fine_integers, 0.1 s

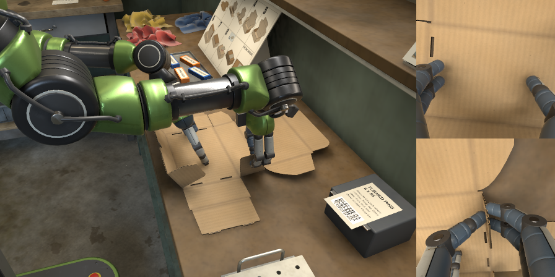R 619 -112 53, 6 0 -100, 0 -100 0, 0, tips 0 -6 145, 12 9 146, -12 9 146. L 515 19 21, 35 4 -94, 2 -100 -4, 108, tips 0 63 145, 12 -61 147, -12 -62 147. Base. Camera 343 -656 554, 23 77 -60, 96 -29 0
61870,-11216,5261,-31379,-6,-894,0,0,-641,14486,1152,857,14619,-1151,854,14646,51516,1921,2057,-30533,-158,-5519,10780,0,6328,14535,1151,-6095,14682,-1151,-6229,14659,0,0,0

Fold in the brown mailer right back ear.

60250,-11172,6111,-31239,-11,-3614,21,0,524,13878,1151,-72,14217,-1152,-99,14226,51361,2056,649,-30618,-53,-5432,10635,0,6428,14535,1151,-6134,14674,-1151,-5629,14859,2,-2,-1
